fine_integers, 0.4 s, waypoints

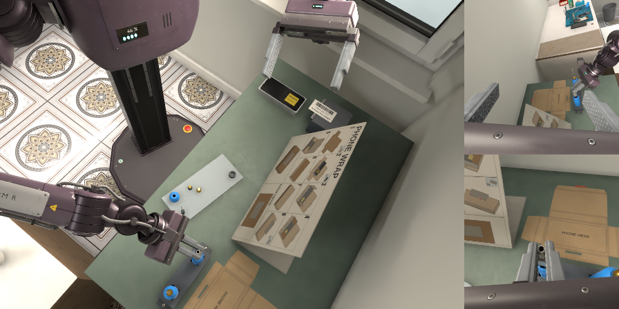R 557 -120 176, 59 46 -66, 61 -79 0, 9. L 441 140 567, 58 -69 -42, -81 -43 -41, 110. Base. Camera 635 -167 974, -29 30 -91, 53 84 10
55662,-12018,17637,-24968,-8577,-11303,903,44089,14050,56676,19440,-15411,15506,11000,0,0,0

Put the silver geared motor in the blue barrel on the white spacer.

55805,-12218,16457,-24991,-8584,-11305,665,44084,14089,56669,19434,-15415,15520,11000,7,-2,1
